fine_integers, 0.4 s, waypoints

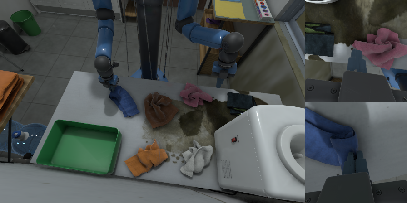R 395 -151 800, -1 -3 -100, -9 -100 3, 5. L 375 431 953, 18 18 -97, -15 -97 -20, 0. Base. Camera 823 145 1540, -45 -5 -89, -14 99 2
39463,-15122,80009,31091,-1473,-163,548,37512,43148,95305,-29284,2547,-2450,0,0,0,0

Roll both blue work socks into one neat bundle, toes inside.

39814,-13922,80701,28172,-2302,-435,450,37508,43159,95299,-29288,2548,-2451,2,-2,11,0
